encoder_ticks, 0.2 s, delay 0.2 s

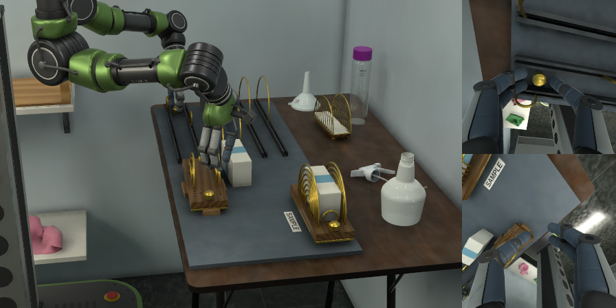R joints 36 -5 107 40 -97 100, 404 -373 189, 0 0 -100, -64 -77 0, 28, tips 0 -23 145, 12 22 146, -12 22 146. L joints 32 -2 78 35 -96 61, 383 332 39, 0 0 -100, 9 -100 0, 36, tips 0 27 145, 12 -26 146, -12 -26 146. Torso joints 765. Base. Camera 180 -1815 888, 15 89 -43, 99 -17 1
2463,1987,3266,2503,947,3185,28,0,-23,145,12,22,146,-12,22,146,2408,2025,2937,2452,961,2740,36,0,27,145,12,-26,146,-12,-26,146,765,0,0,2048

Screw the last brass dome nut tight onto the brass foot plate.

2463,1987,3266,2503,947,3185,28,0,-24,145,12,22,146,-12,23,146,2409,2031,2912,2451,978,2729,36,0,27,145,12,-26,146,-12,-26,146,765,0,0,2048
